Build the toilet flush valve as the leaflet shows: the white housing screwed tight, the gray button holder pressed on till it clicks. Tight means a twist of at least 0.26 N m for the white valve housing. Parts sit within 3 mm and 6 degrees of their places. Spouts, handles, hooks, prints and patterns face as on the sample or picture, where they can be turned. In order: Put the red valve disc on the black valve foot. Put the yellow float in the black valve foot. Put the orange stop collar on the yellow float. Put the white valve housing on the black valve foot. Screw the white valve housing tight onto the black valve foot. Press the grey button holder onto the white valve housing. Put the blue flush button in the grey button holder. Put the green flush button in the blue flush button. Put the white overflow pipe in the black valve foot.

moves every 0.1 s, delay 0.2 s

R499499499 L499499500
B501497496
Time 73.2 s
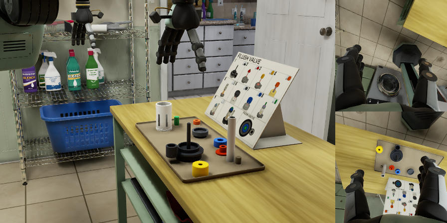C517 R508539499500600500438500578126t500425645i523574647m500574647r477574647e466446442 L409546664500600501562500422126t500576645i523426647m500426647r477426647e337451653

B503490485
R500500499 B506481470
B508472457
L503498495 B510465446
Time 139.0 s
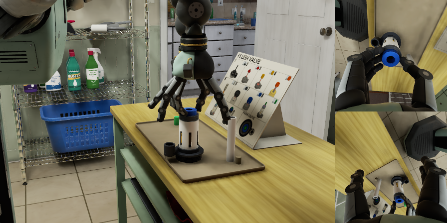C517 R514563461502600498401502510126t500425645i523574646m500574647r477603629e494458399 L515575514502600500591498542040t500529645i523474646m500471647r477474647e486473576

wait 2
L499500501500501500500m500501500
L499500501500502500500t500499500m500501500
L499499500t500501500i500499500m500499500r500499500
hold
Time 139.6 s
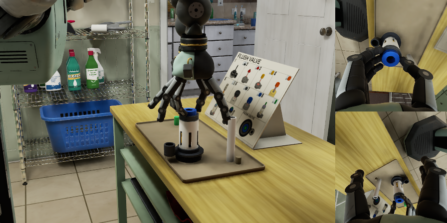C517 R514563461502600498401502510126t500425645i523574646m500574647r477603629e494458399 L515575515502600500591498541040t500529645i523474646m500471647r477474647e486473576

Lt500502500i500498500m500499500r500498500
L499498501t500502500i500498500m500498500r500498500
L499492501500499500500t500506500i500494500m500495500r500494500
L499486505500498500500t500508500i500491500m500492500r500491500
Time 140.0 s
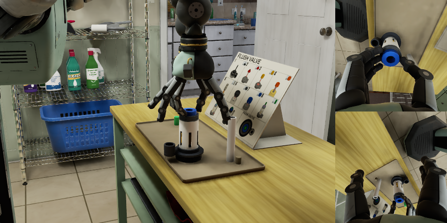C517 R514563461502600498401502510126t500425645i523574646m500574647r477603629e494458399 L515574515502600500592498540042t500530645i523473647m500470647r477473647e486473576

L497485521m500494500
L495490538m500497500
L494500548e482498535
L494508552
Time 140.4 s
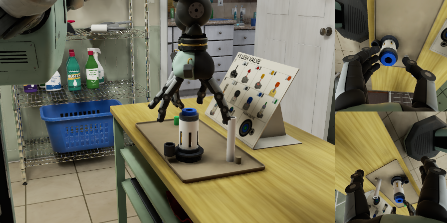C517 R514563461502600498401502510126t500425645i523574646m500574647r477603629e494458399 L515569521502600500591498542055t500536645i523465647m500463647r477465647e483470580

L495513551
L495516550501500501500
L494518550
L494519549e479511528
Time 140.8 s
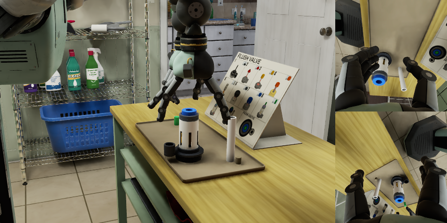C517 R514563461502600498400502510126t500425645i523574646m500574647r477603629e494458399 L512574543502600499591498542057t500538645i523464647m500463647r477464647e474472597

L494521549e479511525
L495521548501501500500e480514524
L495522548e479524526
L494523546
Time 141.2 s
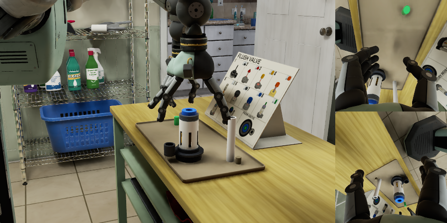C517 R514563461502600498401503510126t500425645i523574646m500574647r477603629e494458398 L510583565501600500591499541057t500538645i523464647m500463647r477464647e464477610

L495524544e480522519
L495524540e482522516
L496519528e489517510
L498513515
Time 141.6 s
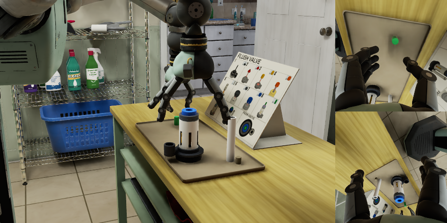C517 R514563461502600498401503510126t500425645i523574646m500574647r477603629e494458398 L508594585501600500591499541057t500538645i523464647m500463647r477464647e454486621

L499506505
hold
hold
hold
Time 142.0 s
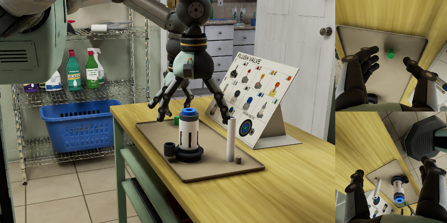C517 R514563462502600498401502510126t500425645i523574646m500574647r477603629e494458399 L507599591501600500591499541057t500538645i523464647m500463647r477464647e450491624

L499499500
hold
L499501499t500496500i500503500m500504500r500503500
L500504498t500492500i500507500m500507500r500507500
L500506498t500489500i500510500m500510500r500510500
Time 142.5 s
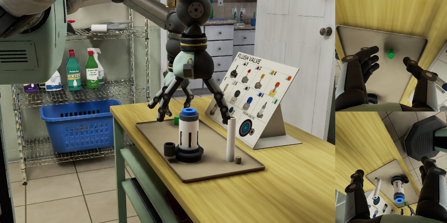C517 R514563461502600498401503510126t500425645i523574646m500574647r477603629e494458399 L507599592501600501591499541057t500538645i523464647m500463647r477464647e450491624

L499507499t500488500i500512500m500512500r500512500
L499508500t500487500i500512500m500512500r500512500e502510500
L499509499t500487500i500512500m500512500r500512500e502511500
L499506499t500497499i500501500m500502500r500501500e502509499
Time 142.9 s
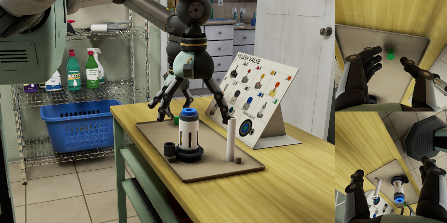C517 R514563461502600498401503510126t500425645i523574646m500574647r477603629e494458399 L507601591501600501591499541039t500529646i523473647m500472647r477473647e451493623

L499502499t500494498i500503499m500504499r500503499
Lt500497500i500502500m500503500r500502500
Lt500499500i500501500m500501500r500501500
Lt500497499i500501500m500502499r500502500
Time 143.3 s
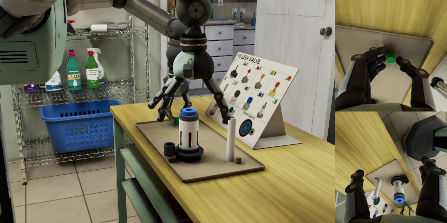C517 R514563461502600498401503510126t500425645i523574646m500574647r477603629e494458399 L507605591501600501591499541022t500520645i523480647m500480647r477480647e451496624

Lt500493498i500503499m500504499r500503499
Lt500491497i500505499m500505499r500505499
L499499500500501500500m500505499
L499499500500502500500m500507498
